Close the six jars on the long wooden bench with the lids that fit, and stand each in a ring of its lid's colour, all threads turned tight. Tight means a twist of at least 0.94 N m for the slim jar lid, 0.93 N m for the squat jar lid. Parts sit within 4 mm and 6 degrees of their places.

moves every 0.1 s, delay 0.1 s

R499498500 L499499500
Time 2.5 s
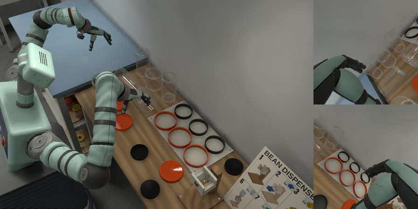C548 R477711437500600500587500550081t513490603i518589604m503590605e449706362 L432711534500600500414500450081t513510603i518411604m503410605e358697566

R498495499 L498495499e499496499
R496487499500500499500e498490500 L496486499500500499500e493484496
R495478498e497481500 L495477498e489473493
R495472498501500499500e496476500 L495473498501500499500e490469491
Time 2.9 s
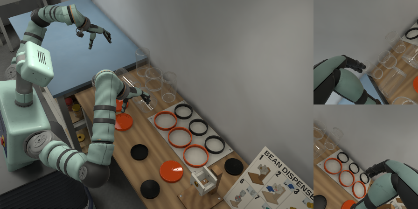C548 R477708436500600500586500550081t513490603i518589604m503590605e448704361 L431707533500600500414500450081t513510603i518411604m503410605e357693565

R497471499e497475502 L497472498e492470491
R500478500e498478502 L499478500e495476494
R501481501e497478501 L501481501e496478495
R501481502e497478501 L501482502e496478495
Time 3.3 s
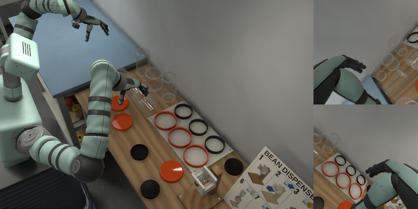C548 R476696436501600501586499550081t513490603i518589604m503590605e446693361 L430696533501600501414501450081t513510603i518411604m503410605e352680561

R500481501e497478501 L500482501e497479495
R499482501500500500500e497478501 L499482500e498479495
R500487501e497480500 L500487501499500500500e498481497
R502494501499500500500e499487500 L501494502499500501500e500488498
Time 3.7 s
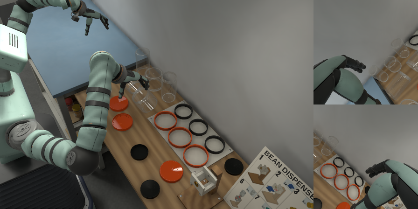C548 R476689436500600501586499550081t513490603i518589604m503590605e444683361 L431689533501600501414501450081t513510603i518411604m503410605e350669559

R501499501 L501500502
L501501501
R500499501
hold
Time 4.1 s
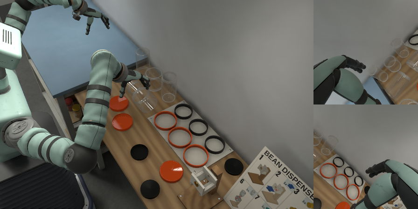C548 R477689437500600500586500550081t513490603i518589604m503590605e444680361 L432689534499600500414499450081t513510603i518411604m503410605e350667559

hold
B504496501
B513488503
B524479505
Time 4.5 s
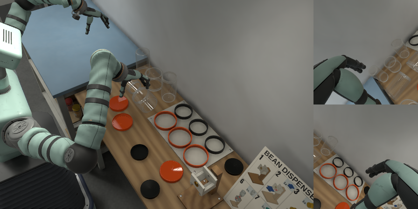C548 R478688437501600500586499550081t513490603i518589604m503590605e445680360 L432688534500600500414500449081t513510603i518411604m503410605e350666558

B533471507
B539465509
B542462509
B540463509
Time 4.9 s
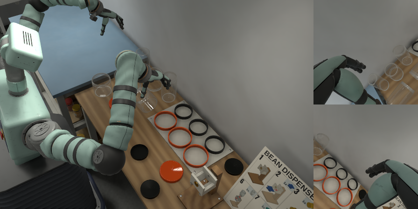C548 R500689436500600500585500552081t513490603i518589604m503590605e464680359 L451689532499600500415499448081t513510603i518411604m503410605e366667555

B535468508
R492495500500500500500 B527476506
B517486503
R493495502
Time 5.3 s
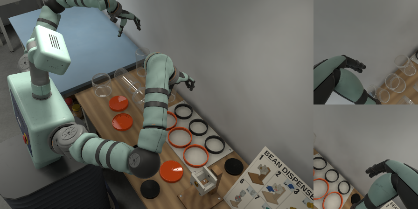C548 R519689435499600500584501554081t513490603i518589604m503590605e486680358 L469689530499600500416500446081t513510603i518411604m503410605e383666552

hold
hold
hold
hold
